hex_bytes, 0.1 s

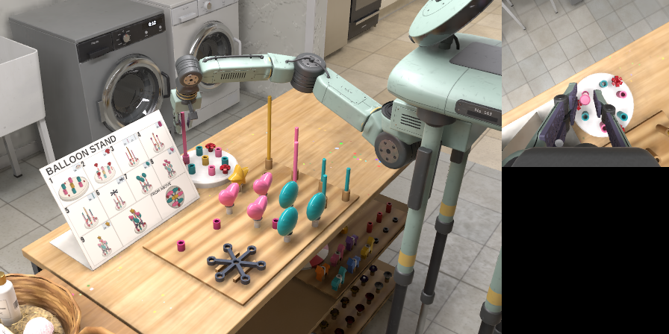R -221 892 1649, -16 91 39, 93 0 37, 28. Base. Camera 1068, 0 54 84, 100 1 0

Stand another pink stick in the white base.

84680076E800800800C51800800800
